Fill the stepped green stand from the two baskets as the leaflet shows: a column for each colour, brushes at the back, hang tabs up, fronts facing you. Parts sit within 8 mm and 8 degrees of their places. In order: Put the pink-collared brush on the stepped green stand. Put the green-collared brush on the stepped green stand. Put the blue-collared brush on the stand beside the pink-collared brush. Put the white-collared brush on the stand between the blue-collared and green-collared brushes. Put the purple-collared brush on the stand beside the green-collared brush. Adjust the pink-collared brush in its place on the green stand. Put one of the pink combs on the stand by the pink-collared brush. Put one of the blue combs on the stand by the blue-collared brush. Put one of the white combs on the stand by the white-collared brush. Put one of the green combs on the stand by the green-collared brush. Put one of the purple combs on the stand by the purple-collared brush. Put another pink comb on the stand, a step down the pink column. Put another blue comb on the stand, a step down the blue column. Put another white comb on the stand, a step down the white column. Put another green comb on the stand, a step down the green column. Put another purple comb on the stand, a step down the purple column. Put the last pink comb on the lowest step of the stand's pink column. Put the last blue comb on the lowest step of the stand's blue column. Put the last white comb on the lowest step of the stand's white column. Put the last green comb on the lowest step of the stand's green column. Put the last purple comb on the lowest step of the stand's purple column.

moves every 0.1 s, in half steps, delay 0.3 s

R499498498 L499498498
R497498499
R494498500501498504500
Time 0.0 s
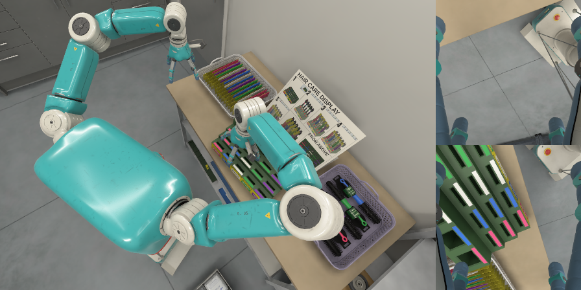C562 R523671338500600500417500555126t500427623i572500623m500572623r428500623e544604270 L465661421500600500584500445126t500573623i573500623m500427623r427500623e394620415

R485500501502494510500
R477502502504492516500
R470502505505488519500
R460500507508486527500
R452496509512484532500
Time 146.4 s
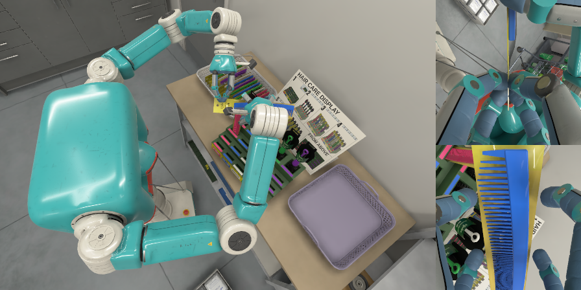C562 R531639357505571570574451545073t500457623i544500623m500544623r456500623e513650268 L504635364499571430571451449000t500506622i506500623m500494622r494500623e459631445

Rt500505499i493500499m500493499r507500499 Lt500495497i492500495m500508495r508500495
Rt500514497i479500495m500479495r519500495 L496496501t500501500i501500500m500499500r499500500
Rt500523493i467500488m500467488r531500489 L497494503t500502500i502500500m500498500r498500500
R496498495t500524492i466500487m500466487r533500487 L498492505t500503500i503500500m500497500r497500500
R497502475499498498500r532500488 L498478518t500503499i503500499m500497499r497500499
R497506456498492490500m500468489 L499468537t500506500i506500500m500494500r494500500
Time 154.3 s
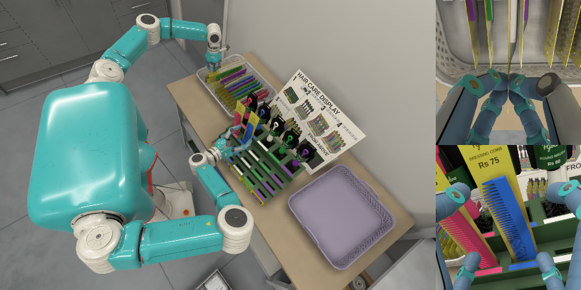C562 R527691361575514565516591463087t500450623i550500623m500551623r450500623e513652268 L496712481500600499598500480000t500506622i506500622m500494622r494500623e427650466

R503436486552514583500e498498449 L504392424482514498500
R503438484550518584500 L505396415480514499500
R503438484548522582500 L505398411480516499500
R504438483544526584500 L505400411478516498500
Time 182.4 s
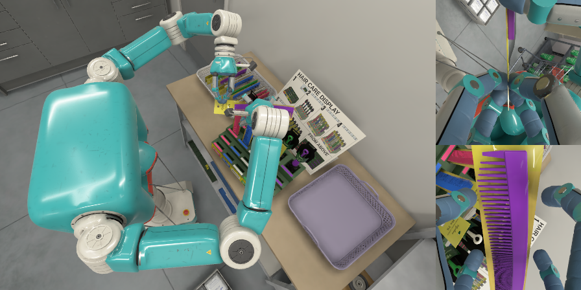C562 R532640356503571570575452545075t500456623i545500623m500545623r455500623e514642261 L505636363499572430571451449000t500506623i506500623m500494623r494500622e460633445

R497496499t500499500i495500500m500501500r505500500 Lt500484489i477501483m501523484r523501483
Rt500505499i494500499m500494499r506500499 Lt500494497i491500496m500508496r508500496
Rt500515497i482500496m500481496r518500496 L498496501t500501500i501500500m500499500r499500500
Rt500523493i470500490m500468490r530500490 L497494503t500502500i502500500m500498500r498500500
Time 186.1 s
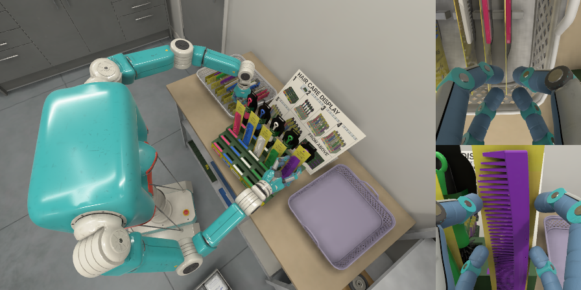C562 R571687327578505563542571443063t500462622i538500623m500539623r463500623e477712252 L533725434500600500598500481016t500515623i515500623m500485623r486500623e463658441

R496504500 L494506496
R496506500 L494506496
R498508501 L493506498
R498508501 L493506498
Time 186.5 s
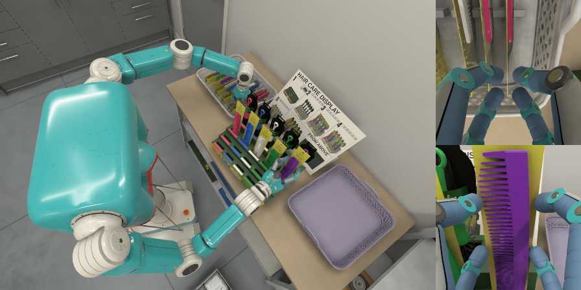C562 R570688326578505563541571444063t500462622i538500623m500539623r463500623e476712251 L532727434500600500598500481016t500515623i515500623m500485623r486500623e462659441

R498506501 L495506498
R497506499 L494508496502498499500
R497506499 L492508496
R497508499 L493506498
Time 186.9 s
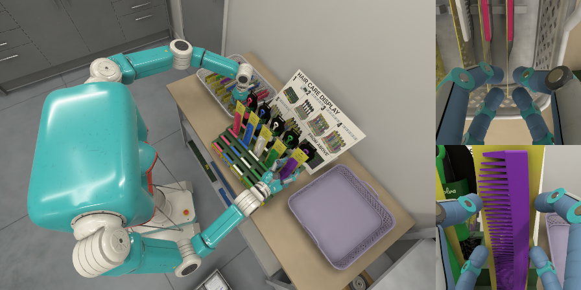C562 R570690327578505563541571444063t500462622i538500623m500539623r463500623e475713251 L532729433500600500598500480016t500515623i515500623m500485623r486500623e461660441

R498508501 L496504500
R500506500 L497506497
R499506498 L497506497
R497508499 L497506497
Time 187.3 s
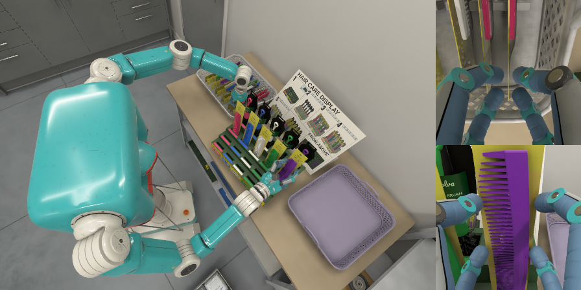C562 R570692326578505563542571444063t500462622i538500623m500539623r463500623e475713251 L531731433500600501598500481016t500515623i515500623m500485623r486500623e461661442

R497508499 L497506497
R498506501 L495506498
R498504501 L496506500
L496506500
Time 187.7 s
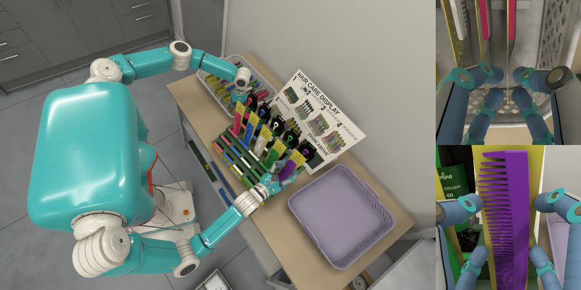C562 R570695326578505563542571444063t500462622i538500623m500539623r463500623e474714251 L530733432500600500598500481016t500515623i515500623m500485623r486500623e461662442

L497504499
hold
L497498499
Ri468499488m501468488r531499488
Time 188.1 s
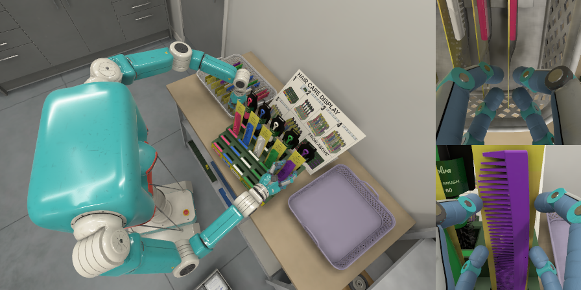C562 R570696327578505563541571444063t500462622i538500623m500539623r463500623e474714251 L530735432500600500598500481016t500515623i515500623m500485623r486500623e460663442

hold
Ri468499488m501468488r531499488
R499504498i468499488m501468488r531499488 L500498500
R499518498i468499488m501468488r531499488 L500502500498500501500
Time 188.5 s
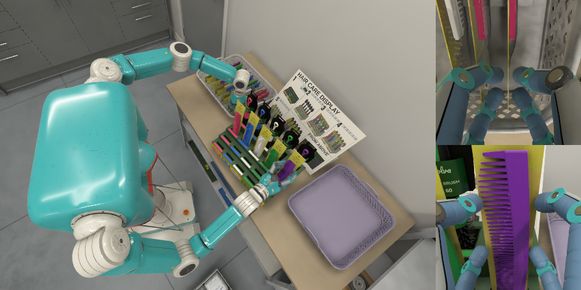C562 R570696327578505563542571444063t500462622i538500623m500539623r463500623e474714251 L530735432500600500598500481016t500515623i515500623m500485623r486500623e460663442

R499526498i468499488m501468488r531499488 Lt500496500i495500500m500506500r505500500
R498522501i468499488m501468488r531499488 L498502501
R498514501t500512497i483499496m500483496r517499496 Lt500496501i495500500m500506500r505500500
R497506499t500499500i499500500m500499500r501500500 Lt500496501i494500500m500506500r505500500
R497502499t500499500i501500500m500501500r499500500 Lt500495500i494500500m500506500r505500500
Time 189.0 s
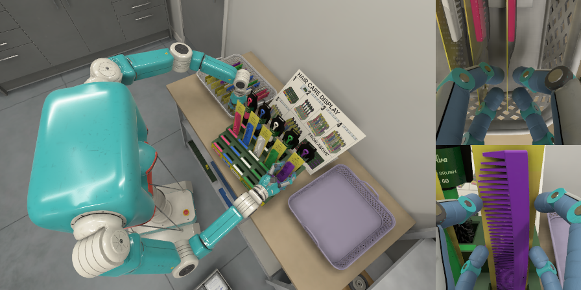C562 R570699326578505563542571444063t500462622i538500623m500539623r463500623e473714250 L530736432500600500598500481015t500514623i514500623m500486624r486500623e461663441

Rt500498500i502500500m500502500r498500500 Lt500494500i494500500r504500500
Rt500497500i503500500m500503500r497500500 Lt500495498i493500497m500508496r506500497
Rt500493500i508500500m500507500r492500500 Lt500488492i481500487m500520486r518500487
R488496490t500491500i509500500m500509500r490500500 L500486500t500481485i472500476m500530475r528500477
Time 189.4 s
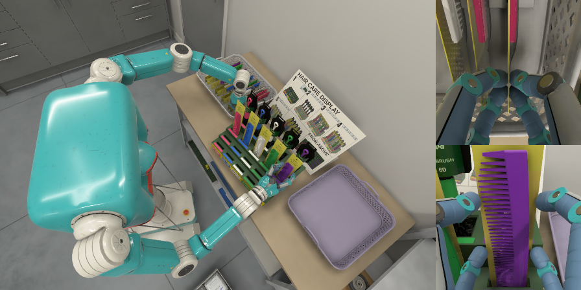C562 R570702326578505563542571444067t500460623i540500623m500541623r461500623e472715250 L530736432500600500598500481004t500509624i509500624m500492625r491500624e461664441

R469496475t500494500i507500500m500506500r493500500 L500464500t500479484i470500474m500531473r530500475
R453480466490498497500t500496500i505500500m500504500r495500500 L497438499m500530474
R443450472476494494500i502500500e490498450 L495424498t500481486i471500476m500530475r528500477
R445428489460488489500e527476445 L497406499499502498500
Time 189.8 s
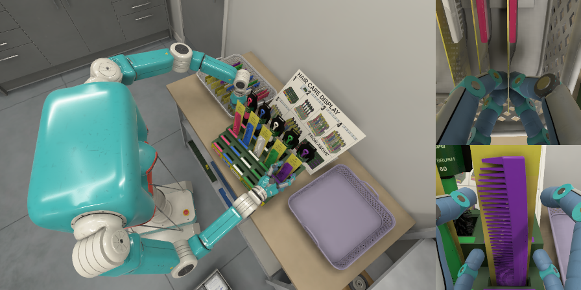C562 R569702326578505563542571444080t500454623i546500623m500547623r454500623e471715250 L530736432500600500598500481000t500507623i506500623m500494623r493500622e461663441

R456420512447482484500e568448449 L499386498497502499500
R464418524439476480500 L497372493496502501500
R467418527439472480500 L493368488496504501500
R466418528441466479500 L491368482494506500500
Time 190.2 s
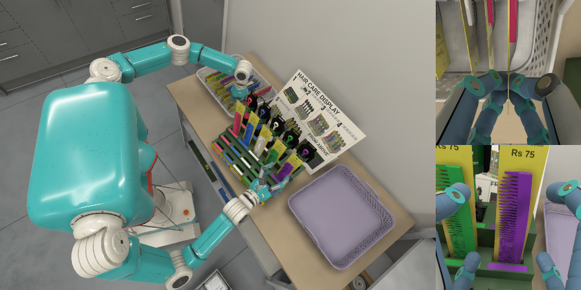C562 R558693321575512565547559435087t500450623i550500623m500550623r450500623e470714240 L530720432500600500598500481000t500506622i506500623m500494623r494500622e459655445

R465418526442462477500 L489368476489508500500
R467418525447460477500 L486370469487510499500
R467418525449456478500 L485374465485512499500
R467418527453452477500 L482378458483514500500
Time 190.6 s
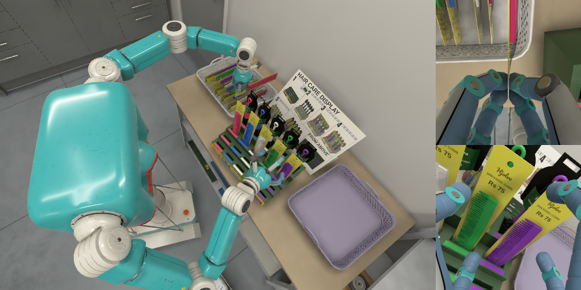C562 R551677327564532569567519429087t500450623i550500623m500550623r449500623e491695232 L529693430500600496598499478000t500506622i506500623m500494623r494500622e458642448

R467418527457450476500 L480380452482514498500
R467418527461448476500 L479384448480516497500
R467416527464444477500 L476386443477518496500e499450485
R467418527467442476500 L474394435474518495500e495448487
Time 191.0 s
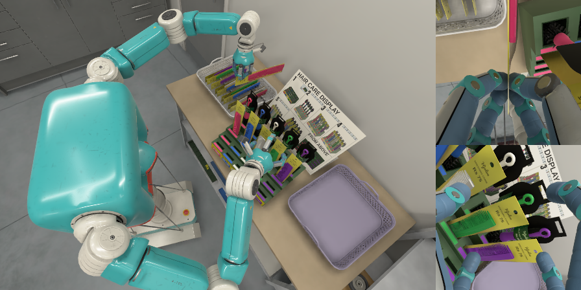C562 R544660332549550572587482454087t500450623i550500623m500550623r449500623e506669233 L526666422500599485595495470000t500506622i506500623m500494623r494500622e458631446

R467418527474438476500 L471402428472518493500e496462489
R467424527478440476500 L467420418471520492500e498484494
R471434530483442478500 L463438407469522490500e501494497
R480460531487452483500 L460464398468522488500e498514507
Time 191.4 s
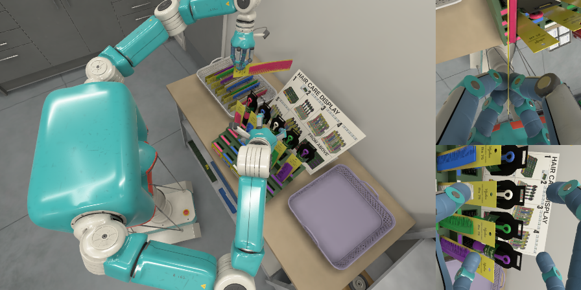C562 R538643339529563572591459499087t500450623i550500623m500550623r449500623e512649240 L521642409500595469590486460000t500506622i506500623m500494623r494500622e457620444

R490494531494470489500 L457492392468520488500e500532513
R496512525498484494500 L459516396470518488500e500544517
R500510513 L462530405472516489500e501548515
L469530422477514489500
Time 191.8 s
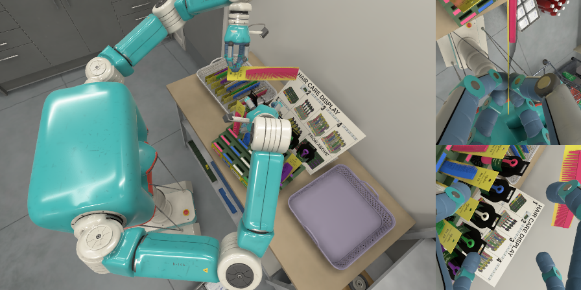C562 R532630345509569571576449541087t500450623i550500623m500550623r449500623e514637251 L514629389500586448582470451000t500506622i506500623m500494623r494500622e457619443

L477524445485508493500
L486512467490504495500
R497496499 L493504486
hold
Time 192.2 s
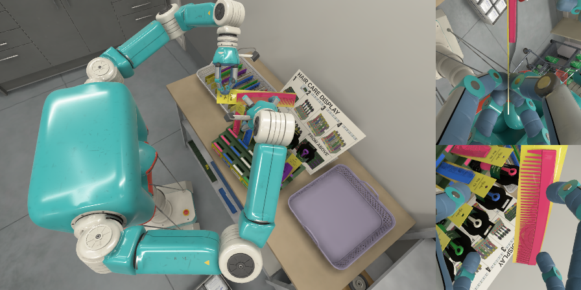C562 R532632348505570571571447547087t500450623i550500623m500550623r449500623e514638254 L506634368499574433572454448000t500506622i506500623m500494623r494500622e458628446

hold
R497504514
R497510527
R496516536499502503500 L498498501
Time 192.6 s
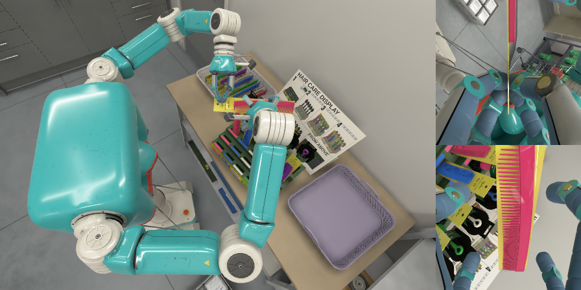C562 R532632348505570571571447546087t500450623i550500623m500550623r449500623e514638254 L504636364499571429570450449000t500506622i506500623m500494623r494500622e458630446

R498516535
R498516529
R496514518t500505500i496500500m500496500r504500500
R497508510t500506500i495500500m500495500r505500500
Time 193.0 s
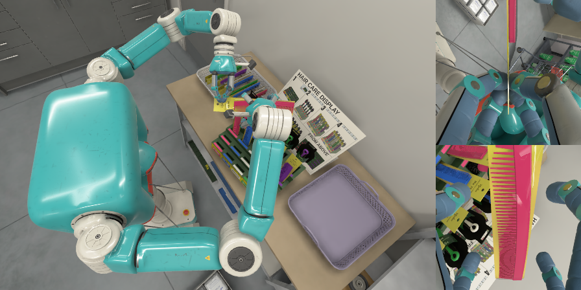C562 R532635353505570571572448546087t500450623i550500623m500550623r449500623e514638258 L504636364499571429570450449000t500506622i506500623m500494623r494500622e458630446

R498502505i495500500m500495500r505500500 Lt500482487i471499475r528499478
Rt500505500i495500500m500495500r505500500
Rt500505500i495500500m500495500r505500500
R497496499i495500500m500495500r505500500
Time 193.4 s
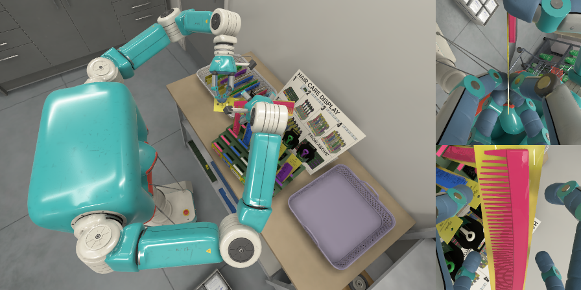C562 R532638358505571571572449546081t500453623i548500623m500548623r452500623e514640261 L504636364499571429570450449000t500506622i506500623m500494623r494500622e458630446

Rt500505500i495500500m500495500r505500500
Rt500501500i495500500m500495500r505500500
Rt500499500i499500500m500499500r505500500 Lt500486490i477499482m500524482r522499484
Rt500505499i492500499m500493499r507500499 Lt500495497i491500495m500509495r508500496
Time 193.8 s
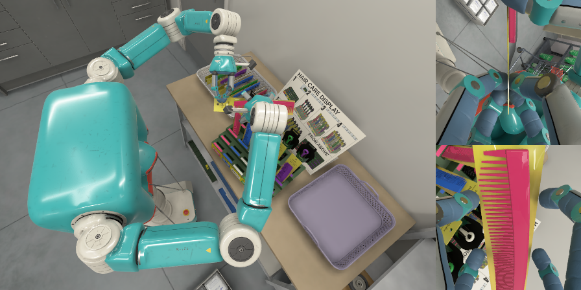C562 R532638358505570571572449546070t500459623i542500623m500542623r458500623e514640262 L504636364499571429570450449000t500506622i506500623m500494623r494500622e458630446

Rt500515497i479500495m500480495r520500495 L498496501t500501500i501500500m500499500r499500500
Rt500524493i467500489m500468489r531500489 Lt500502500i502500500m500498500r498500500
R498498494t500524493i467500488m500467488r533500488 L498492505t500503499i503500499m500497499r497500499
R496500478499498498500 L497478520t500503499i503500499m500497499r496500499
R493506460499494492500 L499468539502500499500t500506500i506500500m500493499r494500500
R487518466501480468500 L504490563508496504500m500494500
